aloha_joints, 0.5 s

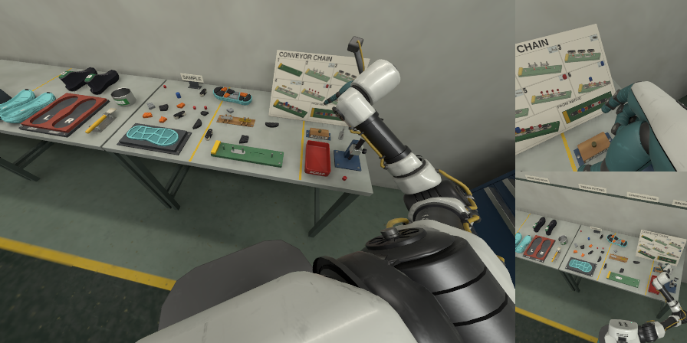R joints 15 60 119 23 -87 108, 507 -489 260, 61 14 -78, 23 -97 1, 51, tips 15 2 124, 15 92 126, 6 44 74, -10 40 66, -21 39 59. Torso joints 332. Base. Camera 82 -31 601, 53 -21 -82, -35 -94 1
[0.258, 1.047, 2.068, 0.407, -1.515, 1.882, 0.54, 0.015, 0.002, 0.124, 0.015, 0.092, 0.126, 0.006, 0.044, 0.074, -0.010, 0.040, 0.066, -0.021, 0.039, 0.059, 0.332, 0.000, 0.000, 0.000]

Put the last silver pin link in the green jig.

[0.261, 1.044, 2.069, 0.405, -1.518, 1.879, 0.53, 0.015, 0.001, 0.124, 0.015, 0.093, 0.126, 0.006, 0.044, 0.074, -0.010, 0.040, 0.066, -0.021, 0.039, 0.060, 0.332, -0.033, -0.093, 0.071]
